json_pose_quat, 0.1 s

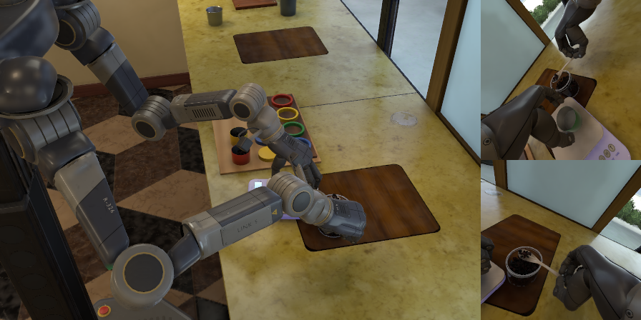R 617 -230 77, 8 25 -97, 100 -6 7, 0, tips 18 35 106, 19 54 108, 5 34 95, -10 42 59, -22 40 53. L 548 -68 77, 0 0 -100, -87 50 0, 65, tips 15 -7 125, 24 -87 126, 6 -87 126, -10 -41 65, -21 -39 58. Base. Camera 332 -929 887, 8 77 -63, 99 -14 -5
{"right": {"position": [0.617, -0.230, 0.077], "rotation": [0.062, -0.720, -0.681, -0.117], "gripper": 0.000, "thumb": [0.018, 0.035, 0.106], "index": [0.019, 0.054, 0.108], "middle": [0.005, 0.034, 0.095], "ring": [-0.010, 0.042, 0.059], "little": [-0.022, 0.040, 0.053]}, "left": {"position": [0.548, -0.068, 0.077], "rotation": [0.000, 0.502, -0.865, 0.000], "gripper": 0.065, "thumb": [0.015, -0.007, 0.125], "index": [0.024, -0.087, 0.126], "middle": [0.006, -0.087, 0.126], "ring": [-0.010, -0.041, 0.065], "little": [-0.021, -0.039, 0.058]}, "base": [0.000, 0.000, 0.000]}

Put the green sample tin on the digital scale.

{"right": {"thumb": [0.018, 0.040, 0.104], "index": [0.020, 0.051, 0.106], "middle": [0.005, 0.035, 0.096], "little": [-0.021, 0.040, 0.053]}, "left": {"position": [0.557, -0.045, 0.096], "rotation": [0.001, 0.460, -0.888, -0.001], "index": [0.024, -0.088, 0.126], "ring": [-0.010, -0.040, 0.066], "little": [-0.021, -0.039, 0.060]}}
